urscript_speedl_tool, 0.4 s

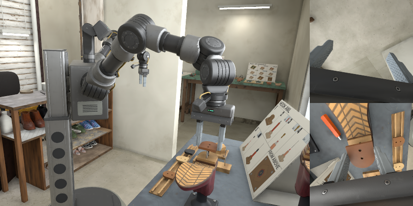R 172 273 615, 0 100 0, -89 0 45, 50. L -82 293 1718, 0 100 0, -29 0 96, 110. Base. Camera 1281, 1 25 97, 100 -4 0

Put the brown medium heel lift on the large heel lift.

speedl(in_tool([0.000, 0.000, 0.021, 0.00, 0.00, 0.00]), a=5) # right
rq_move(166) # right
speedl(in_tool([0.000, 0.000, 0.000, 0.00, 0.00, 0.00]), a=5) # left
rq_move(0) # left
set_base([0.000, 0.000, 0.000])
